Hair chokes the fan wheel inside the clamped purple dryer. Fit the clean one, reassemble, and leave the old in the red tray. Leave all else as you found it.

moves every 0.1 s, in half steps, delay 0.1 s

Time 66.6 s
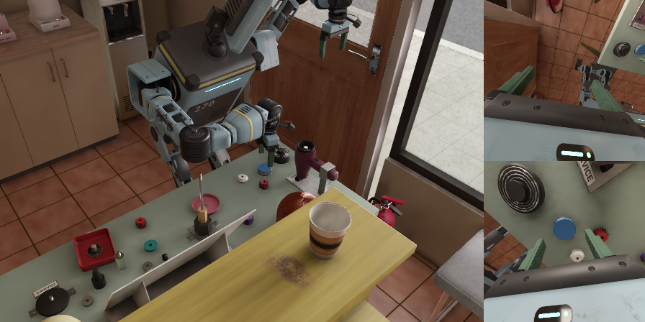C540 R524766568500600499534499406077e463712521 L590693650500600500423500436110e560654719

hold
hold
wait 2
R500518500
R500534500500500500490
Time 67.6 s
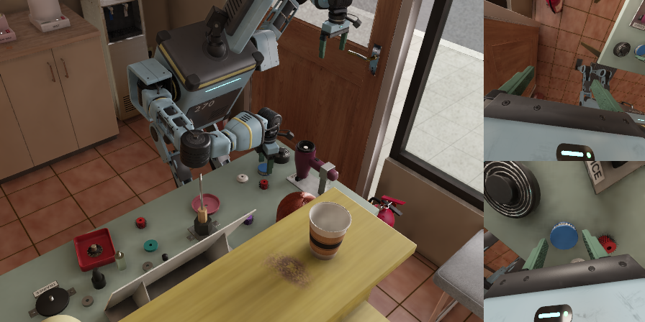C540 R524776568500600500535499406067e463718521 L590693650500600500423500436110e560654719

R500510500
R500504500
hold
R500500500500500500485
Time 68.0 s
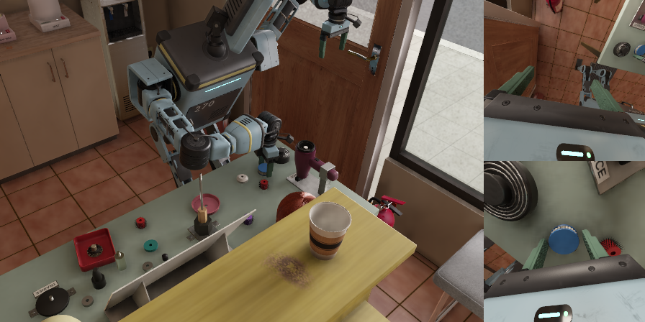C540 R524778568500600500535500406067e463720521 L590693650500600500423500436110e560654719

hold
hold
hold
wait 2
R500478500500500500497
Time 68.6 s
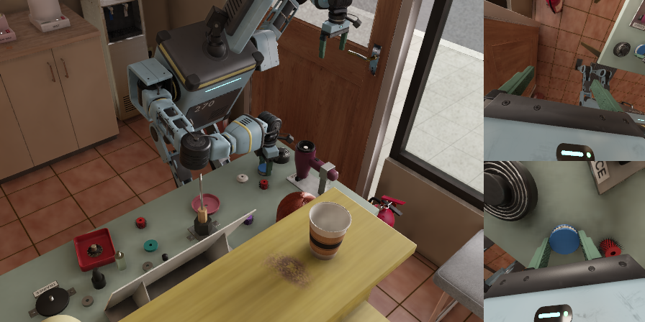C540 R524778568500600500535500406053e463720521 L590693650500600500423500436110e560654719

R500452500
R500424500e503456497
R499406502e503444497
R499396502500504500500e502440499
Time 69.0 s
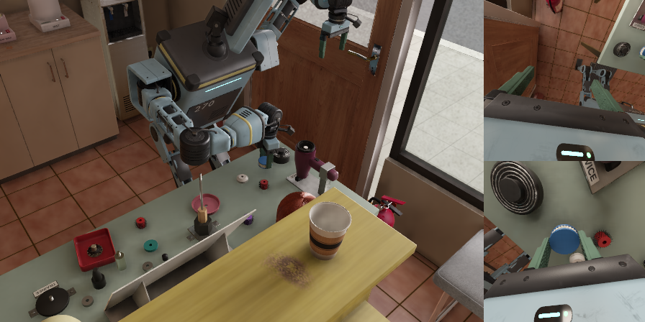C540 R524766568500600500535500406052e463714521 L590693650500600500423500436110e560654719

R500396500500506500500e502442501
R507394498500508500500e506442506
R516398496500510500500e513448512
R539412489500512500500e525452522
